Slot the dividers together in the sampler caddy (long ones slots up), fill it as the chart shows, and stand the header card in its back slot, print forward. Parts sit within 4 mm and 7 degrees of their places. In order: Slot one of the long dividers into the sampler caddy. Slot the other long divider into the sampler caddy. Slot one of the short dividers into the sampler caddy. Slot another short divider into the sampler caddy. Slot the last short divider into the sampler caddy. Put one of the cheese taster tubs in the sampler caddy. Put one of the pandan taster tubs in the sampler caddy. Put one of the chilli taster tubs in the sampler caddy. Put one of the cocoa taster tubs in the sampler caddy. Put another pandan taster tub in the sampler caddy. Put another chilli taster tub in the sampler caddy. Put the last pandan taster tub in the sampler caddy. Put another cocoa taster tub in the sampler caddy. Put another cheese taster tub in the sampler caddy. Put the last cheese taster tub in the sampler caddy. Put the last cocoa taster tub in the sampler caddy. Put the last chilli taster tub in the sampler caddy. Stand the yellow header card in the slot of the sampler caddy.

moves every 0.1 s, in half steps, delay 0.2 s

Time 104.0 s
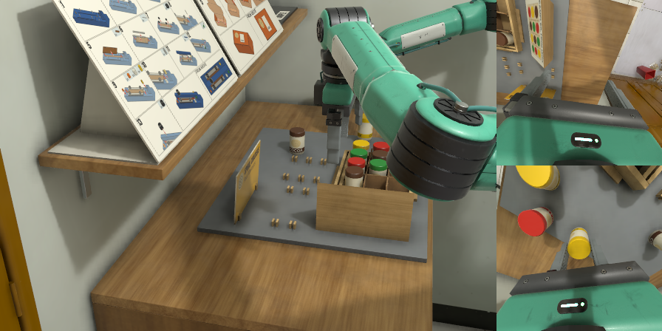C526 R583659641500600500413499451041e673585659 L539613496500600500473500404110e555571404

R518450403
R519456400e476474494
R520458398e469472493
R520460398
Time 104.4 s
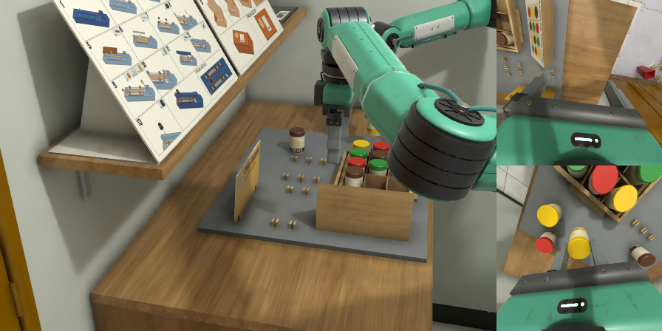C526 R586649624499600500413500451041e673583659 L539613495500600500473500404110e555571404

R520462396
R520468398
R520476398
R519490400e439470481
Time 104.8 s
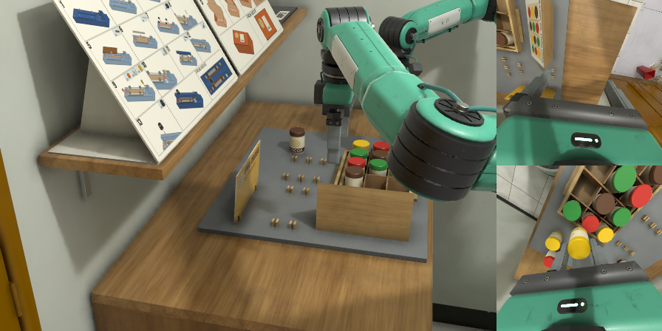C526 R590642603499600500413500451041e666578657 L539613495500600500473500404110e555571404

R517504412
R512520437
R509528467
R505520490
